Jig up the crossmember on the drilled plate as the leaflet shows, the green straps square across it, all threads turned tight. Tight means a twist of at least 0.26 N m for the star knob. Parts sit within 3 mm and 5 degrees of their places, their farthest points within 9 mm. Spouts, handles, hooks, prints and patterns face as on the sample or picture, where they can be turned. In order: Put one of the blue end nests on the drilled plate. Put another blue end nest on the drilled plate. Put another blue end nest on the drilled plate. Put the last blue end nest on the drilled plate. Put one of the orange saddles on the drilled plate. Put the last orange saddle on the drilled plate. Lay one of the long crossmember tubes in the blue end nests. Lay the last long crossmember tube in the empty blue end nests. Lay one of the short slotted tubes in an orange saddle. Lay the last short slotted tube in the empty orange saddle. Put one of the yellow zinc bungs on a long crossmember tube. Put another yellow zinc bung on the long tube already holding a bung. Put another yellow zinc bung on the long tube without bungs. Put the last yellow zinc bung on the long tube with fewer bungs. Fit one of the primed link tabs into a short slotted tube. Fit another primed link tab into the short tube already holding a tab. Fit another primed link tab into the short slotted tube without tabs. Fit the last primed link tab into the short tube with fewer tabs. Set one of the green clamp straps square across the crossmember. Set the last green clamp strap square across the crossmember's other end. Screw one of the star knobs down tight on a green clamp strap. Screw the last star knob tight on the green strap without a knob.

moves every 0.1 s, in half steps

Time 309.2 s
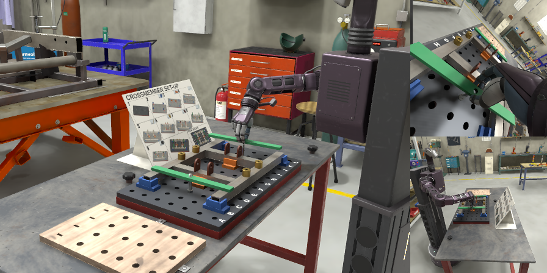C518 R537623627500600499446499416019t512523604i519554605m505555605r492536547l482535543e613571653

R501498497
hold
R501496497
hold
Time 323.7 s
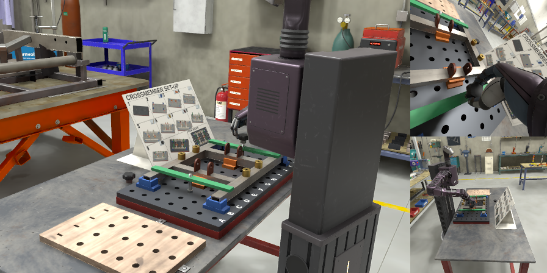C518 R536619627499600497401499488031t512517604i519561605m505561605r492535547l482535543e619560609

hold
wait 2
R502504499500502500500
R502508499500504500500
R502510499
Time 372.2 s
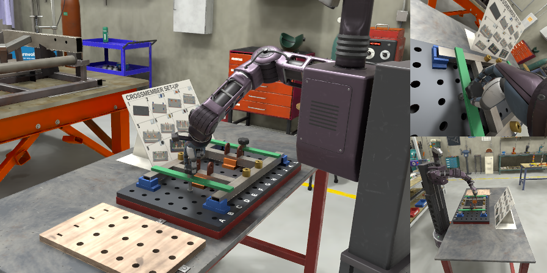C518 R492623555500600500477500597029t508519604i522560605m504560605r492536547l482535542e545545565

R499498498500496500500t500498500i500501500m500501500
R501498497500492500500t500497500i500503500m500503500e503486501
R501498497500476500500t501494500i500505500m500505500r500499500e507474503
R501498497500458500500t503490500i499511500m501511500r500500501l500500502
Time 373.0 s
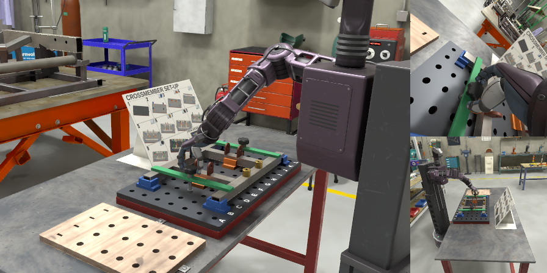C518 R491623555500600500420500560049t512509604i521570605m505570605r492534552l482533547e555544575

R502500499500400500500r500500502l500500501
R501498497500404500500l500500501
R499498498498424501500l500500501
R499498498498446501500t501506500i499495500m500495500r500500502l501500502e513486506
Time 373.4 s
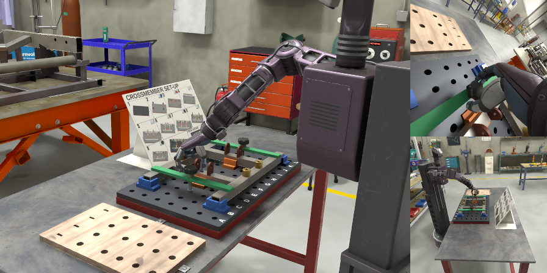C518 R492623555500600500400500506048t512509604i520569605m505569605r492534554l482533548e564542580

R499498498500468500500
R499498498500482500500i500495500m500495500e508502505
Rt500504500i500495500m500495500l500500501
R501500497t500504500m500495500
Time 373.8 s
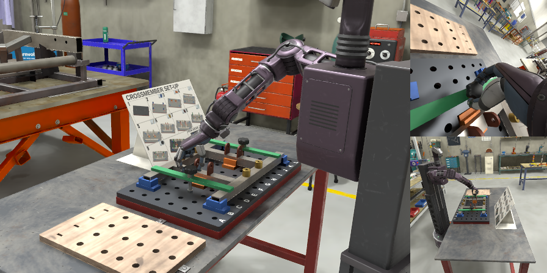C518 R491623555500600500400500494037t513515604i520564605m505564605r492534555l482533550e565542581

R501500497500502500500i500498500m500501500e505510504
R502500496500506500500t500503500i500501500m500501500
R502500496500518500500t501510498i499495499m500494498r500500499l500500499
R501500497500532500500t502522494i499488498m500486496r500500498l500500498
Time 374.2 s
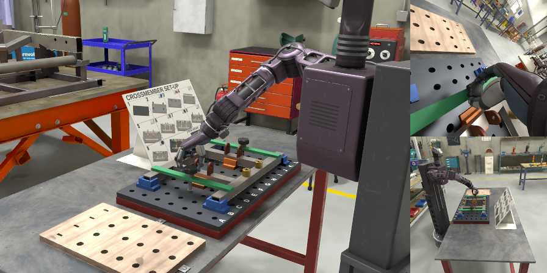C518 R492623555500600500400500499034t512518604i520563605m505565605r492534555l482533550e566544582

R499500498500546500500t504531489i498482496m499481494r500500497
R499498498500550500500l501500498
R500498500502546499500t508531489i498484496m498480493r500500498l501501498
R502500499502538499500t510532488r500500498e482508490
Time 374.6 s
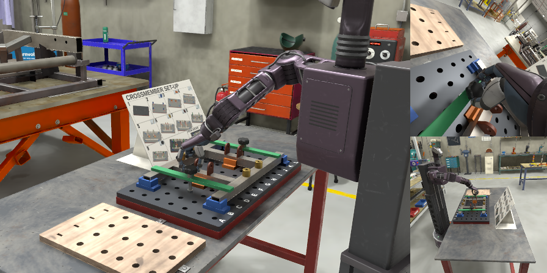C518 R491623555500600500405500532028t507519604i521560605m504560605r492534552l483534547e565549582

R501500497500530500500t511531488m500483494r500500498l500500498
R501500497500524500500
Rt514531488i496484495m500484494r500500498l500500498
hold
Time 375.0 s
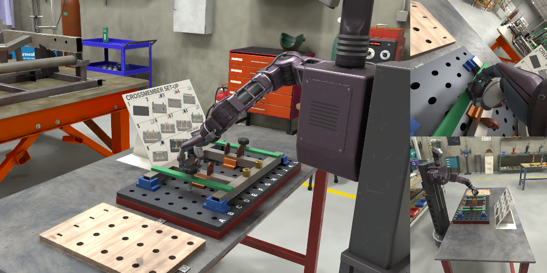C518 R491623555500600500410500544027t505520603i522560605m504560605r492534550l482534545e563550581

Rt517531488r500501498l500501498
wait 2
R501498497500498500500t510517496i497491498m500492498
R501498497500492500500t499500500i500499500m500500501r500499501l500500501
R501498497500492500500t500498500i500502500m500502500
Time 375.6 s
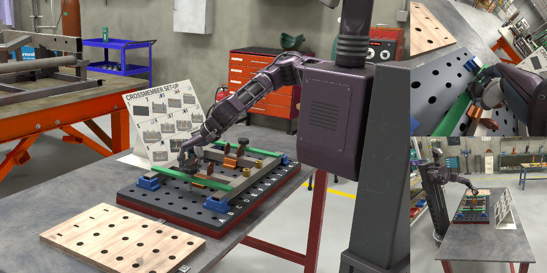C518 R491623555500600499409500541029t505519603i522560605m504561605r492534548l482534544e564550581

R501496497502494499500t500496500i500504500m500504500
R501480497t502489500i499510500m500510500r500500501l500500501
R501458497t505489501i499511500m501511500r500500502
R502430496t506494501i498505500m501504500r500501504l501498503e510444501
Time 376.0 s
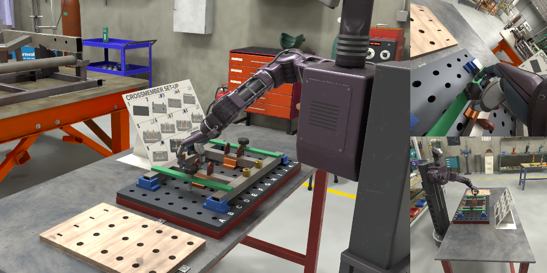C518 R492619555500600500408500538047t507510604i522570605m504570606r492534550l482534545e564547581

R507410493i498500500
R521404489t503501500r500500503l500499503
R535410485t502501500
R543428482i500499500r500500502
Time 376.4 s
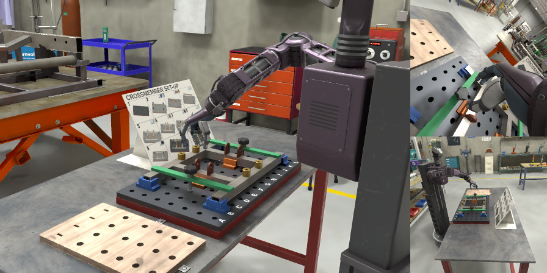C518 R495602553500600500408500538048t512509604i520570605m505570605r492534554l482533548e569535582

R543446482l500500502
R535466485e527468502
R525478487
R514488492
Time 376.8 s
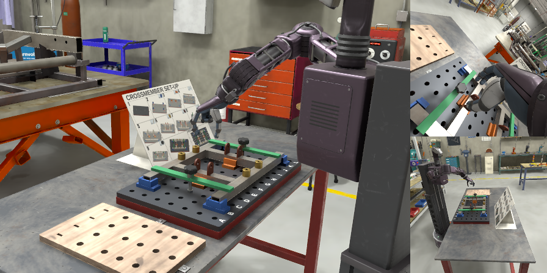C518 R503593551500600500408500538048t512509604i520569605m505570605r492534555l482533550e575528582

hold
hold
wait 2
R498500497
R497500495
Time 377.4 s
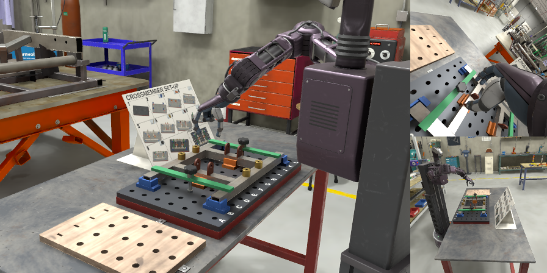C518 R503593551500600500408500538048t512509604i520569605m505570605r492534555l482533550e575528582

hold
R498500497
hold
hold
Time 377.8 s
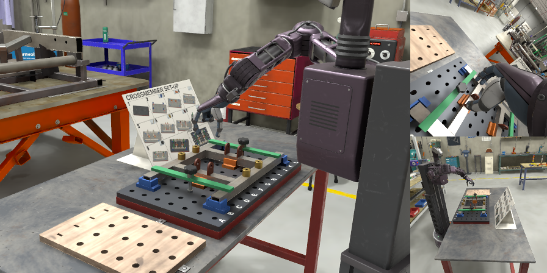C518 R503593550500600500408500538048t512509604i520569605m505570605r492534555l482533550e575528582

hold
hold
hold
hold
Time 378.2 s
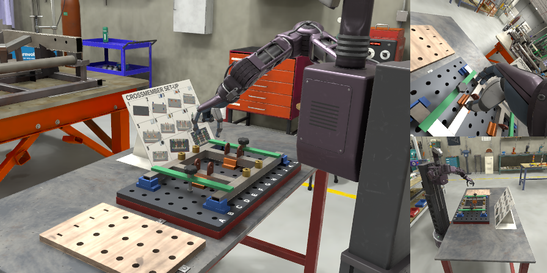C518 R503593550500600500408500538048t512509604i520569605m505570605r492534555l482533550e575528582

hold
hold
hold
hold
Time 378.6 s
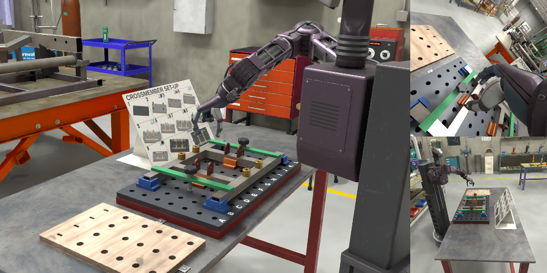C518 R503593550500600500408500538048t512509604i520569605m505570605r492534555l482533550e575528582

done
